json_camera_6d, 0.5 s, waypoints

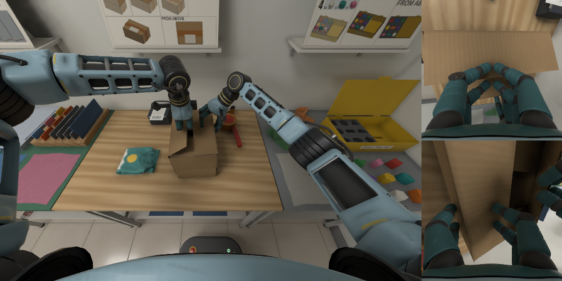R -30 -77 621, -58 54 61, -81 -31 -50, 57, tips 18 -66 130, 19 8 130, -19 10 131, -19 -70 130. L -95 -63 546, -2 44 90, -9 -90 44, 2, tips 18 10 131, 19 -8 130, -19 -10 131, -19 10 131. Base. Head 0 52. Camera 640, 0 -62 -78
{"right": {"position": [-0.030, -0.077, 0.621], "rotation": [0.086, 0.782, -0.617, -0.807, -0.308, -0.503], "gripper": 0.057, "thumb": [0.018, -0.066, 0.130], "index": [0.019, 0.008, 0.130], "middle": [-0.019, 0.010, 0.131], "ring": [-0.019, -0.070, 0.130]}, "left": {"position": [-0.095, -0.063, 0.546], "rotation": [-0.996, 0.067, -0.057, -0.085, -0.895, 0.437], "gripper": 0.002, "thumb": [0.018, 0.010, 0.131], "index": [0.019, -0.008, 0.130], "middle": [-0.019, -0.010, 0.131], "ring": [-0.019, 0.010, 0.131]}, "base": [0.000, 0.000, 0.000], "head": [0.001, 0.900]}

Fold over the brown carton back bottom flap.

{"right": {"position": [-0.032, -0.076, 0.623], "rotation": [0.084, 0.784, -0.615, -0.807, -0.309, -0.504], "gripper": 0.056, "thumb": [0.018, -0.063, 0.131], "index": [0.019, 0.009, 0.131], "middle": [-0.019, 0.010, 0.131], "ring": [-0.019, -0.070, 0.130]}, "left": {"position": [-0.086, -0.048, 0.547], "rotation": [-0.996, 0.070, -0.053, -0.086, -0.893, 0.442], "gripper": 0.015, "thumb": [0.018, 0.010, 0.131], "index": [0.019, -0.021, 0.134], "middle": [-0.019, -0.009, 0.131], "ring": [-0.019, 0.010, 0.132]}, "base": [0.000, 0.000, 0.000], "head": [0.001, 0.900]}
